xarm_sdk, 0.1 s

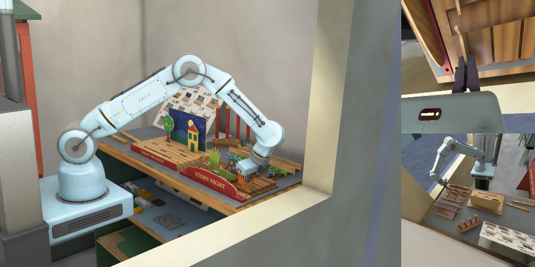R 526 -296 66, 1 42 -91, 100 -2 1, 3. Camera -467 -1150 603, 64 71 -28, 75 -67 1
arm.set_servo_cartesian([525.6, -296.0, 65.7, 179.7, -24.9, 89.1])
arm.set_gripper_position(32)

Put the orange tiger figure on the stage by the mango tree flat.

arm.set_servo_cartesian([525.6, -296.0, 75.7, 179.7, -24.9, 89.1])
arm.set_gripper_position(0)
